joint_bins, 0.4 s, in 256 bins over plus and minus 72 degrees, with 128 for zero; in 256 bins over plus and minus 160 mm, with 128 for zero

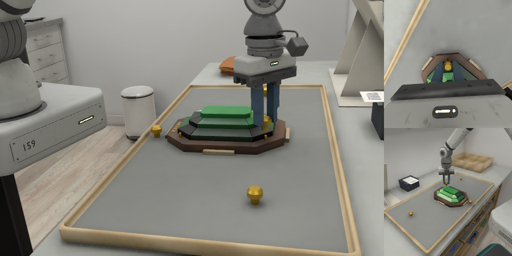R joints -20 37 102 0 42 48, 569 189 78, 0 0 -100, -47 -88 0, 22. Torso joints 505. Camera 832 -497 340, -50 79 -35, 86 51 -7

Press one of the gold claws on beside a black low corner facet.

128 128 128 127 127 130 1 128
